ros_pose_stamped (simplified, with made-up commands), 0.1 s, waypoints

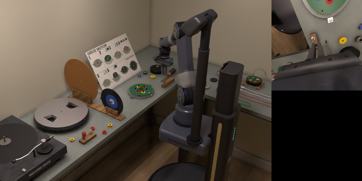R 377 -290 101, 0 -1 -100, 100 -6 0, 8. Base. Camera -624 1637 1261, 46 -72 -51, -84 -54 0
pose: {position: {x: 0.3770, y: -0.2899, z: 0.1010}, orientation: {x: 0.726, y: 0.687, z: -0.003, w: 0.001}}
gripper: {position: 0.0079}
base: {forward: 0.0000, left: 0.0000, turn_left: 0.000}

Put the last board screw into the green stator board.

pose: {position: {x: 0.4106, y: -0.2326, z: 0.1076}, orientation: {x: 0.672, y: 0.740, z: -0.003, w: -0.003}}
gripper: {position: 0.0002}
base: {forward: -0.0006, left: 0.0003, turn_left: 0.000}
